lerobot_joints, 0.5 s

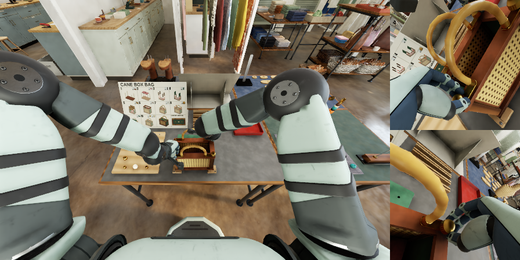R joints 127 -5 40 105 56 3 39, 514 -89 144, -1 -1 -100, 88 -47 0, 3, tips 6 34 102, 21 54 105, 4 45 102, -9 34 49. L joints 136 11 34 134 32 29 2, 423 94 144, 0 0 -100, -97 23 0, 9, tips 18 -31 103, 19 -51 104, 5 -54 105, -9 -34 49. Torso joints 744. Base. Head 0 50. Camera 130 0 680, 64 0 -77, 0 -100 0
{"right_j1.pos": 127.0, "right_j2.pos": -4.7, "right_j3.pos": 39.6, "right_j4.pos": 104.9, "right_j5.pos": 56.0, "right_j6.pos": 3.5, "right_j7.pos": 38.9, "right_grip.pos": 4, "right_thumb_x.pos": 6.2, "right_thumb_y.pos": 33.7, "right_thumb_z.pos": 101.8, "right_index_x.pos": 20.9, "right_index_y.pos": 53.6, "right_index_z.pos": 104.7, "right_middle_x.pos": 4.4, "right_middle_y.pos": 44.7, "right_middle_z.pos": 101.7, "right_ring_x.pos": -8.5, "right_ring_y.pos": 34.2, "right_ring_z.pos": 48.9, "left_j1.pos": 135.6, "left_j2.pos": 10.8, "left_j3.pos": 34.2, "left_j4.pos": 134.4, "left_j5.pos": 31.9, "left_j6.pos": 28.6, "left_j7.pos": 1.6, "left_grip.pos": 11, "left_thumb_x.pos": 18.2, "left_thumb_y.pos": -31.2, "left_thumb_z.pos": 103.5, "left_index_x.pos": 18.8, "left_index_y.pos": -50.8, "left_index_z.pos": 104.3, "left_middle_x.pos": 5.4, "left_middle_y.pos": -54.2, "left_middle_z.pos": 104.7, "left_ring_x.pos": -8.5, "left_ring_y.pos": -34.2, "left_ring_z.pos": 49.3, "t1.pos": 743.6, "forward.pos": 0.0, "left.pos": 0.0, "turn_left.pos": 0.0, "pan.pos": -0.1, "tilt.pos": 50.4}

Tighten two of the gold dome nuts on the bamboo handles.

{"right_j1.pos": 126.6, "right_j2.pos": -5.2, "right_j3.pos": 40.0, "right_j4.pos": 104.1, "right_j5.pos": 56.7, "right_j6.pos": 3.0, "right_j7.pos": 39.5, "right_grip.pos": 0, "right_thumb_x.pos": 20.4, "right_thumb_y.pos": 49.5, "right_thumb_z.pos": 95.9, "right_index_x.pos": 17.4, "right_index_y.pos": 38.1, "right_index_z.pos": 99.7, "right_middle_x.pos": 4.4, "right_middle_y.pos": 42.9, "right_middle_z.pos": 101.5, "right_ring_x.pos": -8.6, "right_ring_y.pos": 35.6, "right_ring_z.pos": 47.6, "left_j1.pos": 135.5, "left_j2.pos": 11.7, "left_j3.pos": 33.8, "left_j4.pos": 134.4, "left_j5.pos": 31.4, "left_j6.pos": 28.6, "left_j7.pos": 0.1, "left_grip.pos": 0, "left_thumb_x.pos": 10.1, "left_thumb_y.pos": -49.5, "left_thumb_z.pos": 95.4, "left_index_x.pos": 18.2, "left_index_y.pos": -42.1, "left_index_z.pos": 101.2, "left_middle_x.pos": 4.7, "left_middle_y.pos": -45.0, "left_middle_z.pos": 100.6, "left_ring_x.pos": -8.5, "left_ring_y.pos": -35.3, "left_ring_z.pos": 47.2, "t1.pos": 743.4, "forward.pos": 0.1, "left.pos": 0.2, "turn_left.pos": 0.0, "pan.pos": 0.1, "tilt.pos": 50.4}
